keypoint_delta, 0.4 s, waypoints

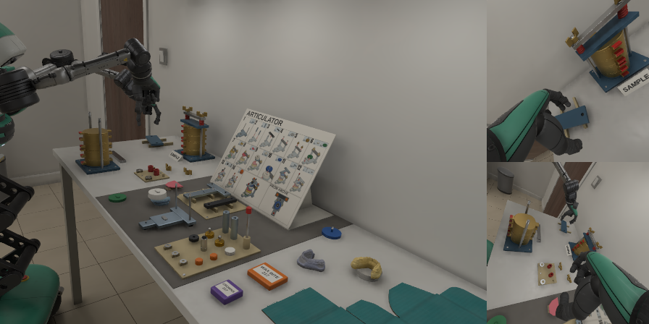R -315 250 1230, -1 100 1, -2 -1 100, 26, tips 17 18 107, 16 76 107, 6 44 74, -10 40 66, -22 39 59. L -406 387 1694, -4 100 5, -77 0 -63, 67, tips 15 -6 125, 24 -88 125, 6 -88 125, -10 -40 66, -21 -39 60. Base. Camera 513, 2 31 95, 100 -6 0

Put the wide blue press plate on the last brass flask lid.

R500500500500500496500500505t500501500i500500500m500500500l500500499 L507584589492499520517499480t500500500i500500500m500500500r500500500l501500500 B500500500
